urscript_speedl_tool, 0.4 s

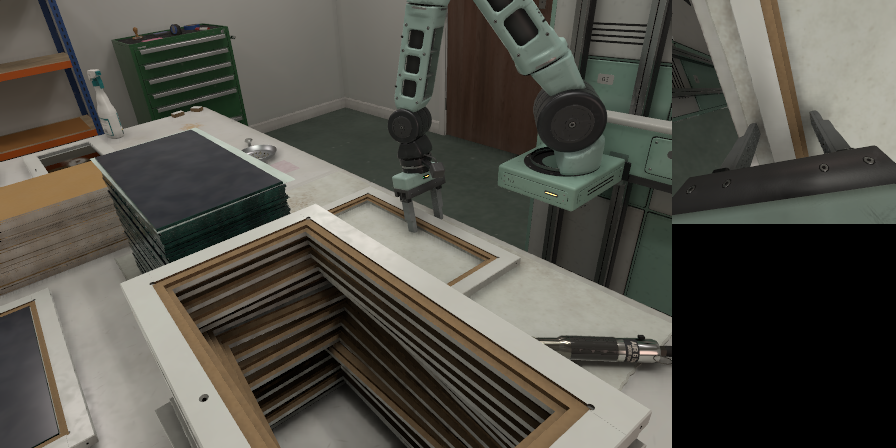R 147 549 930, 11 98 -17, -81 -1 -58, 70. Camera 564, -5 50 86, 99 10 0

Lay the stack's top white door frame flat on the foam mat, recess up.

speedl(in_tool([0.025, 0.001, -0.122, 0.00, 0.00, 0.00]), a=5)
rq_move(92)
